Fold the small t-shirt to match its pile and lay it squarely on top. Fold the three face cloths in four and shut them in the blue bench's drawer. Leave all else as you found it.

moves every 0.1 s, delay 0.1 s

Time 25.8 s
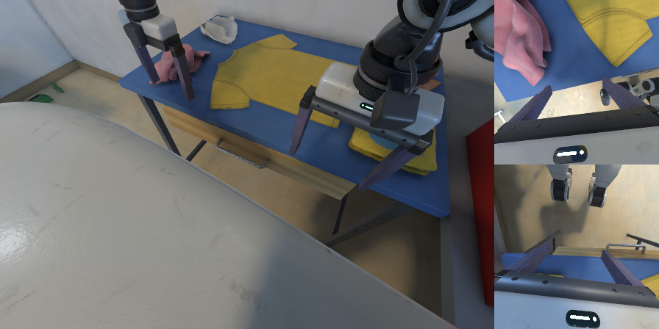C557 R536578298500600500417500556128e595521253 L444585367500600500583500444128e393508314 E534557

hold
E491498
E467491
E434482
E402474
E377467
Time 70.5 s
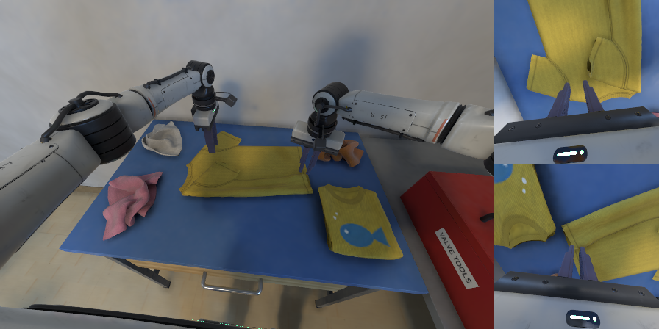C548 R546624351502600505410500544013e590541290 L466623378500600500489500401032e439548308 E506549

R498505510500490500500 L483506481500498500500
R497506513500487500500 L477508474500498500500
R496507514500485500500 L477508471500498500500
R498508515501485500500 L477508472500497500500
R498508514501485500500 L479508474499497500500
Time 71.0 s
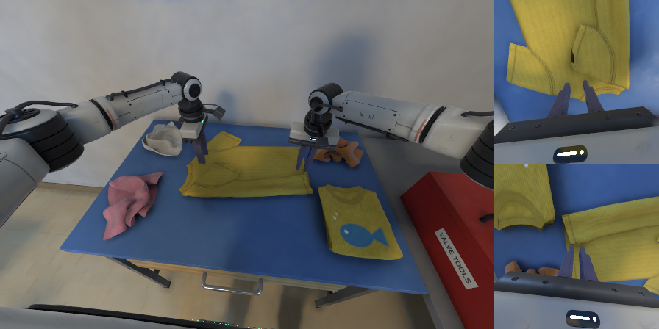C548 R545627357501600504403500524013e584544292 L457626366499600501492501400032e417550305 E506549

R498507511500487500500 L483508479499498500500
R498506507500492499500 L488508486
R499507504501496499500 L493507492499499500500
R500507502501498500500 L496507495499498500500
R500507502500498500500 L497508496
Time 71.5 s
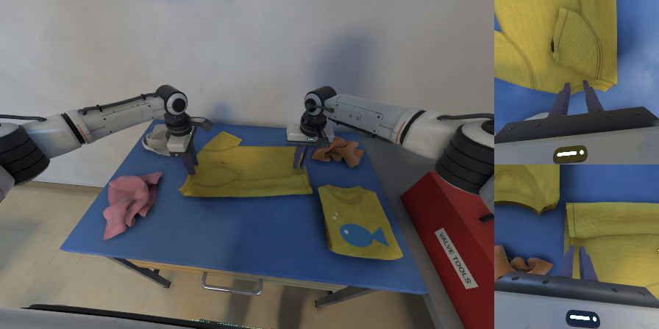C548 R544631361501600505400500507013e578546293 L450630358500600500496500400032e404552300 E506549

R499506502500497500500 L497508497500499500500
R499506501500497500500 L497507498
R500507501500497500500 L498507498500499500500
R500506501 L499506498500499500500
Le499498500
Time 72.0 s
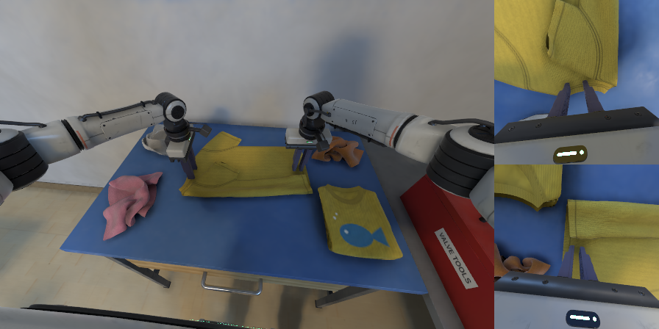C548 R544634362500600505400500502013e576549294 L448634357500600500498500400032e402554299 E506549

hold
hold
hold
hold
R500502496 L499502496
R499502492 L498502493
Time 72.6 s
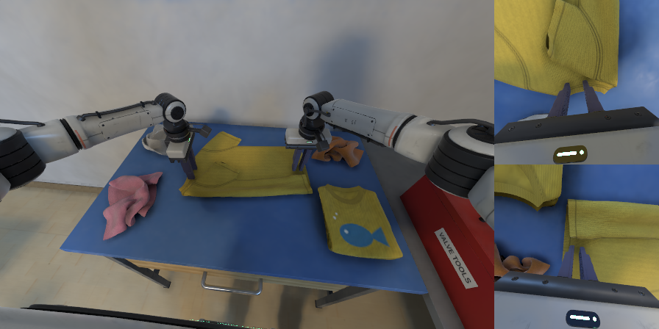C548 R543634362500600505400500502013e577549293 L448634356500600501498501400032e401553299 E506549

R499502489500501500500 L498502491499501500500
R499502487 L498502490
R498502485 L497502489499501500500
R498502484500501500500 L497502487
R498502484 L497502486499501500500
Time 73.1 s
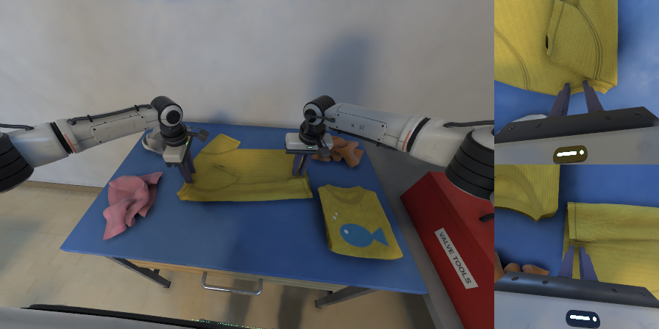C548 R542634356500600506400500503013e582548292 L447634352500600501497501400032e398553297 E506549

R498502483499502500500 L497502486
R498502482 L497502486499502500500
R498502481499502500500 L497502486
R498502480 L497502485499501501500
R497502479e510495496 L497502485499501501500
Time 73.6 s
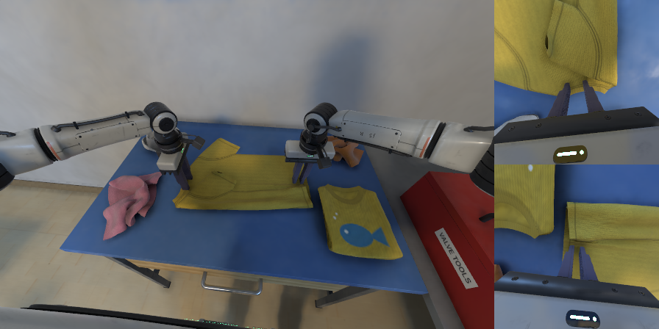C548 R541634347500600506400500506013e589547290 L446634345500600501495501400032e393553294 E506549

R497502479499501500500 L496502484499502500500
R497502479499502500500 L496502484
R498502479 L497502484499501500500
R498502479500502500500 L497502484499502501500
R498502479 L497502484
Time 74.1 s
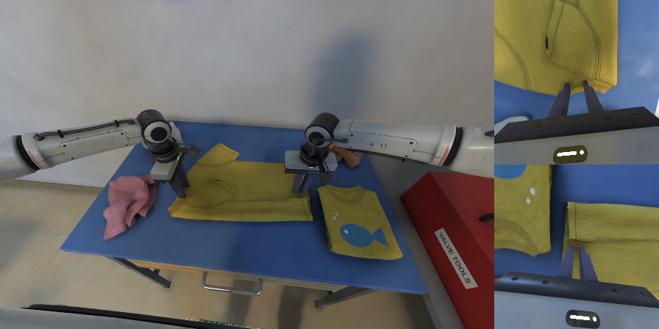C548 R540634336501600506400500508013e594545287 L444634337500600501492501400032e388553290 E506549

R498502479499502500500 L497502484499501500500
R498502480 L496502484499501500500
R498502480499501500500 L497502485499502500500
R498502481499502500500 L497502485e493495495
R498502482 L498502486499501500500e494497495
